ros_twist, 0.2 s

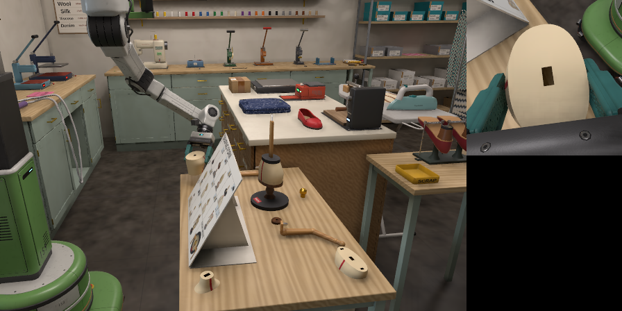R 595 147 104, -31 -66 -69, -90 43 0, 81. Base. Camera 549 -1271 654, 13 93 -35, 99 -14 -1

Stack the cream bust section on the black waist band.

twist: {linear: {x: -0.001, y: -0.117, z: 0.200}, angular: {x: 0.01, y: -0.01, z: -0.93}}
gripper: {position: 0.071}
cmd_vel: {linear: {x: 0.000, y: 0.000}, angular: {z: 0.00}}
